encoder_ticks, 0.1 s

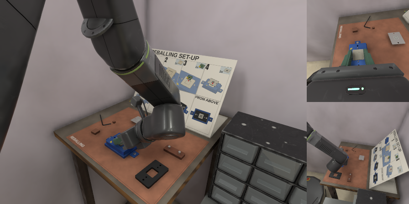R joints -23 48 85 65 63 56, 451 335 38, -25 77 -59, 96 29 -3, 35. Torso joints 395. Base. Camera 276 -117 402, 50 75 -44, 83 -55 0
1782,2596,3019,2789,2760,2688,35,395,0,0,2048

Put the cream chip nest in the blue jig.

1775,2588,3026,2782,2741,2686,45,395,0,0,2048
